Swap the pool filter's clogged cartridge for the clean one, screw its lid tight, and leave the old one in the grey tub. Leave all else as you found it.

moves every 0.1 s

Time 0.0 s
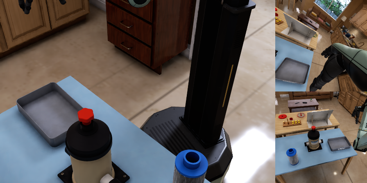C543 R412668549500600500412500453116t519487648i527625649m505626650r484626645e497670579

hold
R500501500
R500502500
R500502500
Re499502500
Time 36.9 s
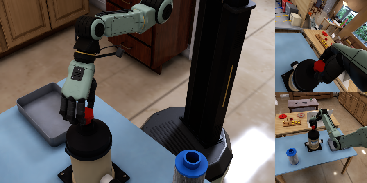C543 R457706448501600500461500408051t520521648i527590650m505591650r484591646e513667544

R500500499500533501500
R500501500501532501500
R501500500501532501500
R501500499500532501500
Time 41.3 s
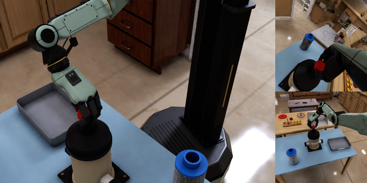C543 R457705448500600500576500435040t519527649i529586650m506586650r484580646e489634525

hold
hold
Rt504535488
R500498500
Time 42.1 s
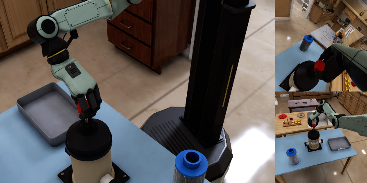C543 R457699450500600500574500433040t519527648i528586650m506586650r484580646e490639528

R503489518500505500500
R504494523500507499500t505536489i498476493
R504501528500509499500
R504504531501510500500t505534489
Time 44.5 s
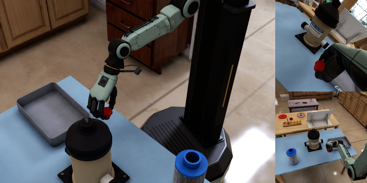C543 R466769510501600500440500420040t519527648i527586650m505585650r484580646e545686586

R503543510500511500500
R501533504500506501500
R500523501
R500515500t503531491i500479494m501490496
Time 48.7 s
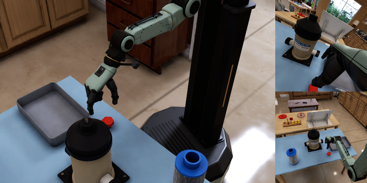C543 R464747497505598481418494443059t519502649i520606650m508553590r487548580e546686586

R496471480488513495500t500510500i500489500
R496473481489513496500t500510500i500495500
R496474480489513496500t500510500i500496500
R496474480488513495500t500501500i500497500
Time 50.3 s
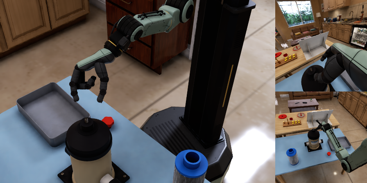C543 R457703463496573432400500506036t519518649i520594650m508552590r487548580e538684572

R500506495t500501500i500499500
R500513488t500504500i500495500
R499520482t500505500
R498523479t500505500i500496500
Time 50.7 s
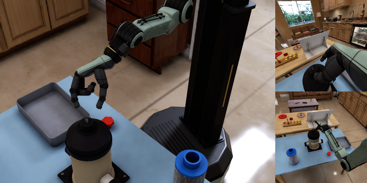C543 R457708458496573432400500506032t520521649i520590650m508552590r487548580e537683570

R499521480i500497500m500500499
R500517484t501508499i501491499m500500497r500500497
R500513488t500499500i500499500m500500499r500499500
R500510491t500505499i500495499m500500499r500500499
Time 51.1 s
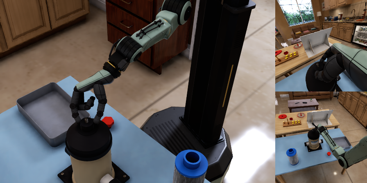C543 R457716451496573432400500506023t520527648i520584650m508552588r487548578e534682564

R500505495t500510498i501490498m500500497r500501497
Rt501517496i502483496m500500496r500500496
R500501500t501516497m500500496r500500496
Rt501516497i502484497m500500496r500500497
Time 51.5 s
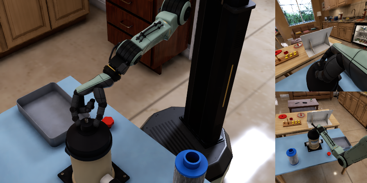C543 R457717449496573432400500506021t520528648i520584649m508552584r487548575e534681563

R500500500m500500496r500500497
Rm500500496r500501497
Ri502484496m500500496r500501497
hold
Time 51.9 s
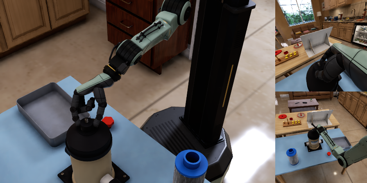C543 R457717449496573432400500506021t520528648i520583650m508552579r487549571e534681563

R500499500m500501497r500501497
R500492500
R500481500
R499467499m500501499r500502499
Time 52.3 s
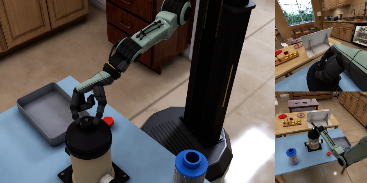C543 R457714449496573432400500506021t519528648i520583650m508553577r487550568e534681563

R500457500
R500451501
R500453500
R501463501
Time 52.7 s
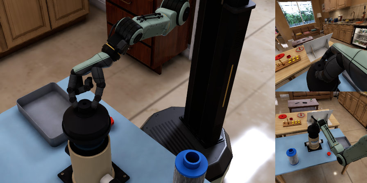C543 R457694449496573432400500506022t518528648i520583650m508554576r487552568e532680560

R505473505
R515481514500501500500
R524485524500502500500
R533492532500502500500
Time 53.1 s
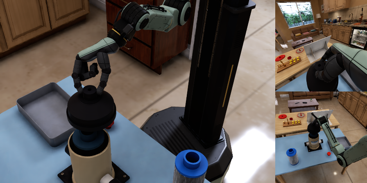C543 R462685455495573432400500508022t518528648i520583650m508554576r487552568e535681564

R538500536500503500500t503516496
R537512537500504500500
R534523534500503500500
R531534530500504499500
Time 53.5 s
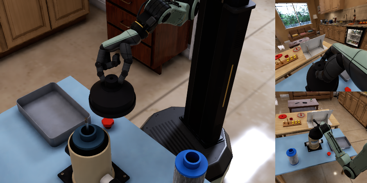C543 R478690471491573432401499513022t519528648i520583650m508554576r487552568e546686581

R527541526500504499500
R522546521500504500500
R518548517500504500500
R514551512500504499500
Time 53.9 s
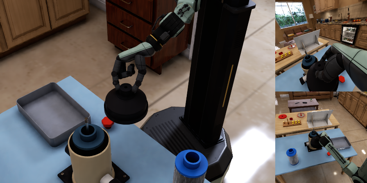C543 R488710481486573433402500520022t519528648i520583650m508554576r487552568e552686597

R509553508500505499500
R505554505500505500500
R504554503500504500500
R503554503500504500500
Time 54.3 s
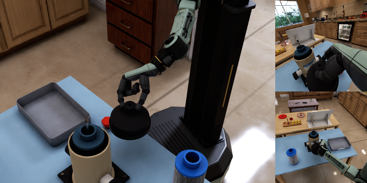C543 R491734483482573434404500527022t519528648i520583650m508554576r487552568e552685599

R502554502501503500500
R501553501501503499500
R501550501500503499500t504516497
R501541501
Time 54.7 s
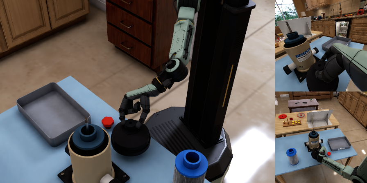C543 R491758484479573435405500531022t519528648i520583650m508554576r487552568e550686592

R501530501
R500520501
R500514501501501500500t502512498i502488498
R500506500t500504499i500496499
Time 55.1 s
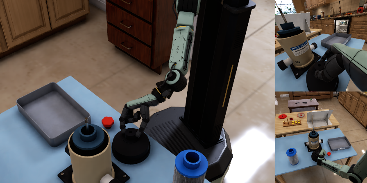C543 R491769484478573435405500532022t520528648i520583650m508554576r487552568e549686586

Rt500500499i500501500
R500501501t500499500
Ri500501500
Rt500499500
Rt500497500i500503500
Rt499494500i500505500m500499504r500498503
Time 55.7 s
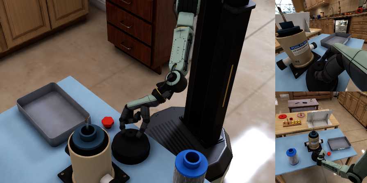C543 R491769484478573436405500532026t520525648i520586650m508554576r487552568e549686586

Ri500505500m500498508r500497507
Rm500498509r500497508
R500499500t500499500m500499508r500498508
R501492503t500497500i500504500m500500506
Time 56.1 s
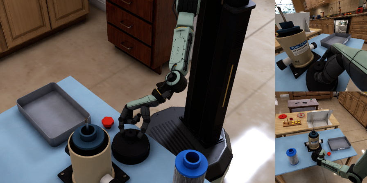C543 R491769484478573436405500532032t520520648i520591650m508552585r487549576e549686586

R501482506t500494500i500508500r500500503
R498473505499499500500t500492500i500509500
R492466502499497500500r500500501
R484461496500496500500
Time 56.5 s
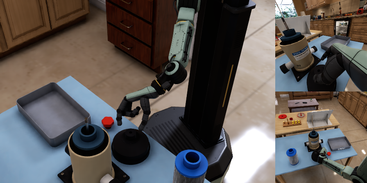C543 R490758486479573435405500530044t520513648i520600650m508552589r487548579e551686594

R478458490500495500500m500500501
R474458485500494500500
R472460484500493501500
R471461483500493501500
